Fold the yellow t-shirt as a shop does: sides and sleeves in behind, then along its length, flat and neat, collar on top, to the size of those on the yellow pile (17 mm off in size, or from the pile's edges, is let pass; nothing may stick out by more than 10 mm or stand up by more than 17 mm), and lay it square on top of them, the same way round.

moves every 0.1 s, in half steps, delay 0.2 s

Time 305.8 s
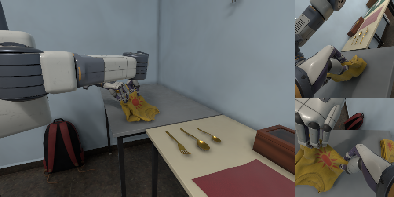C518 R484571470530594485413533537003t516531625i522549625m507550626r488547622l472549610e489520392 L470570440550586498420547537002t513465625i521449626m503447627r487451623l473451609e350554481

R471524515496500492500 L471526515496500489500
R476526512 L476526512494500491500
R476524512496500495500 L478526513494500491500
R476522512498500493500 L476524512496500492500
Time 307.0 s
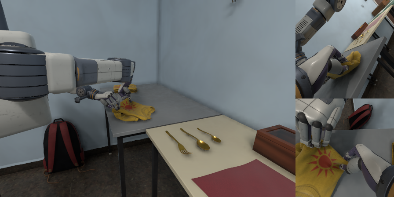C518 R470584477542588478418547533003t516531625i521549625m507549626r488547622l472549610e471524402 L456584447565576491430564532002t513465625i521449626m503447627r487451623l473451609e331545480

hold
hold
Rt502534485 Lt505467485i498519491r500501499
Rt501523491i499495498m497497497r499507501l499505500 Lt504479491i499507497m501503496r500494500l498493501
Rt499504497i500510501m497512499r499518501l498515501 Lt502500498i500492500m501490499r500485500l498485501
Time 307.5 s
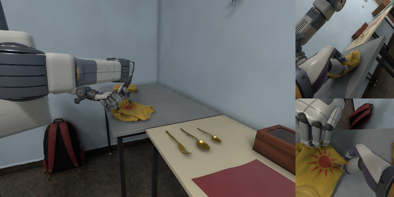C518 R470584477542588478418547533003t516531625i521549625m507549626r488547622l472549610e471524402 L455585447565575490430564531002t513465625i521448626m503447627r487451623l473451609e331544481

Rt499491499i499519501m499521499r499521500l499522500 Lt502513500i500482500m501487499r500479499l498478501
Rt499487500i499520499m499519499r501514499l500517500 Lt502517500i500483499m500483499r501482499l501484500
Rt499486500i499517498m499514499r501508499l501509499 Lt501516501i500484499m500488499
Rt500494500i500507499m499505500r501506500l502506499 Lt500506500i500494499m500494499r500496500l502494499
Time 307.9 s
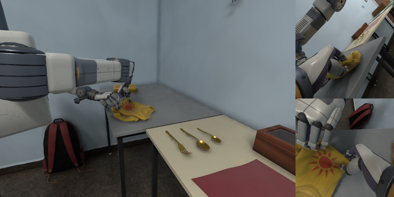C518 R470584477542588478418547533025t515526624i521565626m505567625r487566622l471569610e471524402 L455585447565575490430564531025t515473624i521433626m504433626r487432622l471431610e331544481

Rt500499500r500505500 Li500499500l501496499
Rl501503500 Lt500498500m500501500
Ri500499500
R499500502503500500500 L499500502
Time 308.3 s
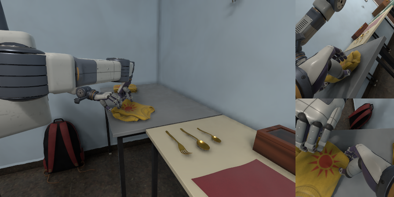C518 R470584477542588478418547533037t515521624i521573625m504572625r488572622l473574609e471524402 L455585447565575490430564531036t515479624i521428626m504428625r487428622l473425609e331545481

R498498506509502502500 L492500504
R496496509514504505500 L487498508
R494494511518506506500 L483496510
R494490511521506506500e545494477 L480492510
R496482512524508505500e549496469 L477488510
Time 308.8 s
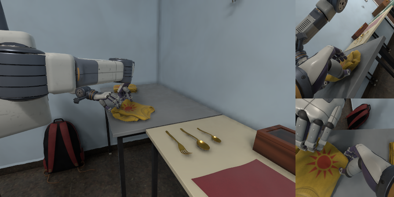C518 R469584478540590484418543538036t515521624i521572625m504572625r488573622l473574609e477525399 L453584448565575490430564531035t515478624i521428626m504428625r487428622l473425609e330539482

R497476510527508508500e551496469 L478484509
R498474509528508509500e551500466 L482478511
R502470507527508508500 L484472508
R504464505527508508500 L488468506
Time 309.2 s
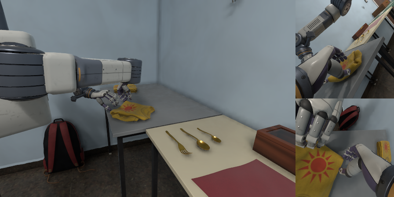C518 R468581481536593497419533548036t515521624i521572625m504572625r488573622l473574609e485524394 L449582450565575490430564531035t515478624i521428626m504428625r487428622l473425609e327533483

R505460504525506507500 L489464504
R506458502518504506500 L492462504
R507460500510502503500 L496462502
R506464502 L498464503
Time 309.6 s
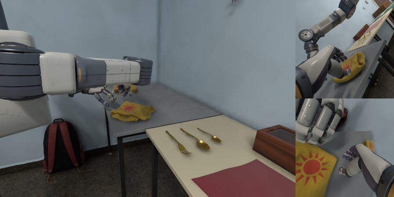C518 R468572483531594515420516558036t515521624i521572625m504572625r488573622l473574609e496523385 L446574452565575490430564531035t515478624i521428626m504428625r487428622l473425609e323524482

R507470500 L499470502
R504482501 L500484500
hold
hold
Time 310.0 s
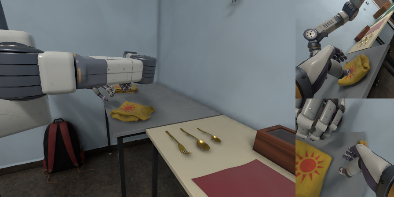C518 R470564483530594518421514559036t515521624i521572625m504572625r488573622l473574609e497521385 L446567452565575490430564531035t515478624i521428626m504428625r487428622l473425609e322520482

R501500498500502500500
R505498496500508503500
R509494492500514503500
R512492487500520503500 L500500500
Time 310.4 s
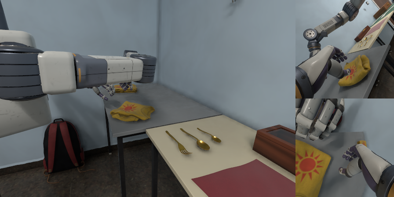C518 R470564483530594517421514560036t515521624i521572625m504572625r488573622l473574609e497521384 L445567452565575490430564531035t515478624i521428626m504428625r487428622l473425609e322520482

R514492485502522504500e519486482
R515492486502522504500
R516492485502524504500
R518492483502526504500
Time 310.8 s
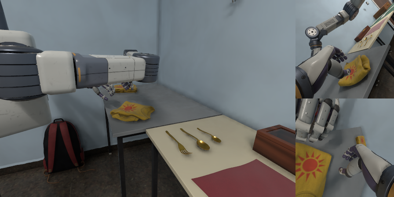C518 R473563481530595514431511571036t515521624i521572625m504572625r488573622l473574609e501518380 L445567452565575490430564531035t515478624i521428626m504428625r487428622l473425609e322520482

R517492480502528504500
R517490480502530504500
R518490479501532506500
R520490477501532506500
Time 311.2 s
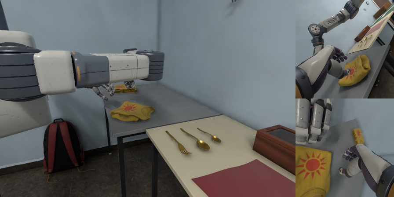C518 R476561477529595510444508582036t515521624i521572625m504572625r488573622l473574609e504517377 L445567452565575490430564531035t515478624i521428626m504428625r487428622l473425609e322520482

R521492476502532504500
R519492474502534504500
R519492474501536506500e512484481
R519492474501536506500e512486481
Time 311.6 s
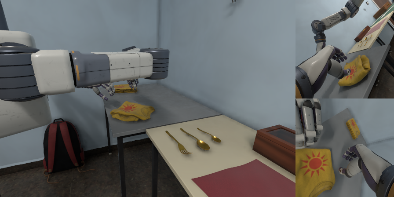C518 R481559471527596504468505595036t515521624i521572625m504572625r488573622l473574609e508515371 L445567452565575490430564531035t515478624i521428626m504428625r487428622l473425609e322520482

R519492472502536507500e513486477
R520494470502538507500e513490477
R520494470501538506500
R519492472501538506500
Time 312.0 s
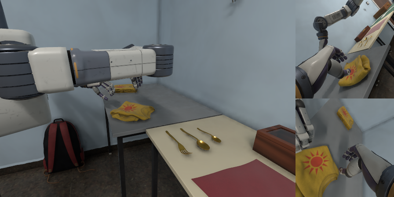C518 R485557465523597499495503600036t515521624i521572625m504572625r488573622l473574609e511512366 L445567452565575490430564531035t515478624i521428626m504428625r487428622l473425609e322521482

R519496469501538506500
R520496467504540505500
R518496466504540505500
R517496465502538507500
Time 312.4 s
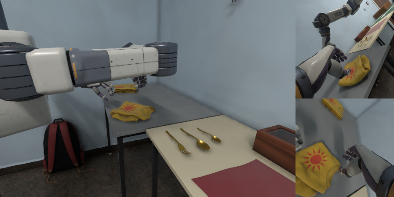C518 R489556458517598494523502597036t515521624i521572625m504572625r488573622l473574609e513511362 L445567452565575490430564531035t515478624i521428626m504428625r487428622l473425609e322520482

R518498466501538506500
R518500466501538506500
R517500465501540506500e505490486
R515500464501540506500e505490486
